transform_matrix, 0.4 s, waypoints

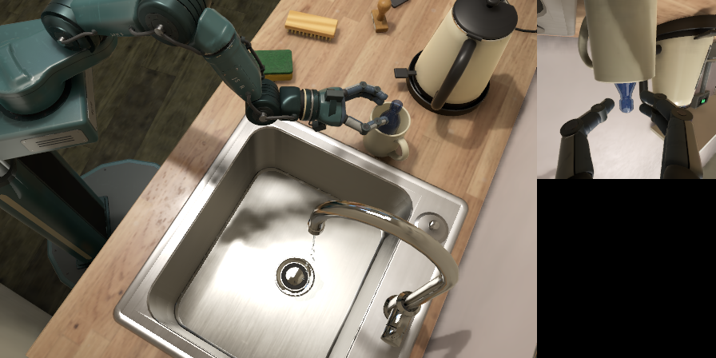R 705 -194 1037, 97 -20 -14, 21 98 0, 32, tips 0 -23 121, 10 24 122, -10 23 122. Camera 393 -616 1790, 9 40 -91, 98 -22 0
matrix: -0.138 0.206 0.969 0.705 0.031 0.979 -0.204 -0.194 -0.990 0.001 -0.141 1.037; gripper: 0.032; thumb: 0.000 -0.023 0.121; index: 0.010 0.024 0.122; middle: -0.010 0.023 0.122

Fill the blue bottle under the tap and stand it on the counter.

matrix: -0.130 0.206 0.970 0.724 0.028 0.979 -0.204 -0.199 -0.991 0.001 -0.133 1.039; gripper: 0.034; thumb: 0.000 -0.025 0.123; index: 0.010 0.024 0.123; middle: -0.010 0.024 0.123
